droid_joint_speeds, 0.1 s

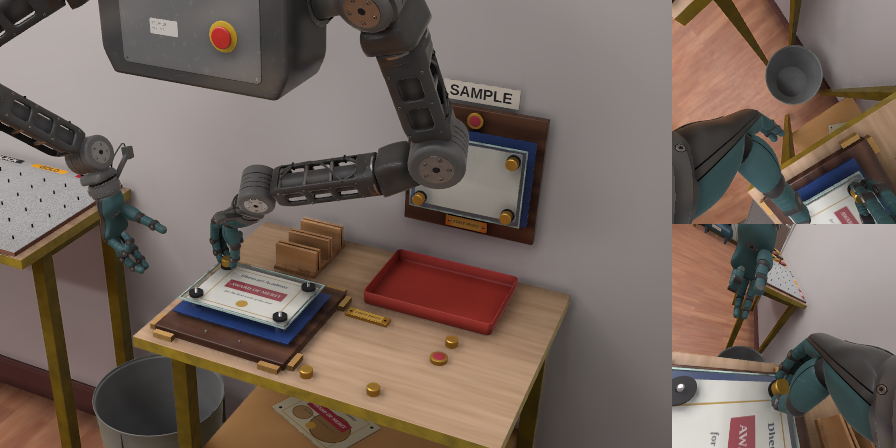R joints 23 19 -105 98 -13 -49 56, 150 99 74, 0 0 -100, 50 86 0, 20, tips 15 28 124, 24 63 126, 6 62 125, -10 40 66. L joints -58 44 -7 115 50 -42 97, 89 241 94, 0 -87 -50, 0 -50 87, 96, tips 15 12 123, 24 -106 124, 6 -106 125, -10 -41 66. Torso joints 611. Base. Camera -1231 -764 1025, 80 36 -47, 42 -91 1

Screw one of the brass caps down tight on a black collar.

[-0.02, -0.01, 0.01, -0.01, -0.03, -0.02, 0.02, 0.99, 0.022, 0.137, -0.084, -0.011, -0.072, -0.032, -0.002, -0.067, -0.039, -0.001, -0.001, -0.015, 0.00, 0.01, 0.01, 0.00, 0.01, 0.00, 0.00, 0.00, 0.000, 0.000, 0.000, 0.000, 0.000, 0.000, 0.000, 0.000, 0.000, 0.000, 0.000, 0.000, 0.000, 0.000, 0.000, 0.00]
